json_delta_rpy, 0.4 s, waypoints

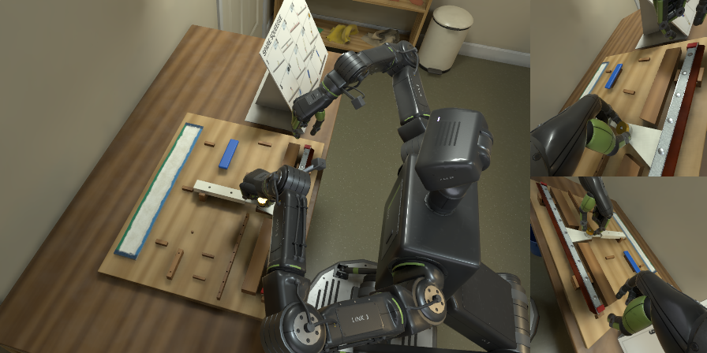R 367 -205 85, 0 1 -100, 84 55 0, 18, tips 15 24 124, 16 70 125, 6 43 74, -10 40 66, -21 39 60. L 426 34 60, 1 1 -100, -80 59 0, 8, tips 21 -31 124, 15 -63 125, 6 -45 63, -10 -43 56, -22 -42 51. Base. Camera 289 621 945, 13 -59 -79, -96 -27 4

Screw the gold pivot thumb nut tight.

{"right": {"position": {"x": -0.1, "y": -0.2, "z": 0.0}, "rotation": {"roll": 0.1, "pitch": 0.0, "yaw": 0.0}, "thumb": {"thumb_x": 0.1, "thumb_y": -0.2, "thumb_z": 0.0}, "index": {"index_x": -0.1, "index_y": -0.1, "index_z": 0.0}, "middle": {"middle_x": 0.4, "middle_y": -0.6, "middle_z": 0.0}, "ring": {"ring_x": 0.0, "ring_y": 0.0, "ring_z": -0.5}, "little": {"little_x": -0.2, "little_y": 0.3, "little_z": -0.6}}, "left": {"position": {"x": -0.7, "y": -1.4, "z": 0.6}, "rotation": {"roll": -0.1, "pitch": 0.0, "yaw": -15.1}, "grip": 0.00, "thumb": {"thumb_x": -9.8, "thumb_y": -31.1, "thumb_z": -13.0}, "index": {"index_x": 6.0, "index_y": 32.2, "index_z": -16.0}, "middle": {"middle_x": -0.1, "middle_y": 0.0, "middle_z": 0.0}, "ring": {"ring_x": 0.2, "ring_y": 0.5, "ring_z": 0.1}, "little": {"little_x": 0.4, "little_y": 0.0, "little_z": 0.1}}, "base": {"forward": -0.1, "left": 0.0, "turn_left": 0.0}}
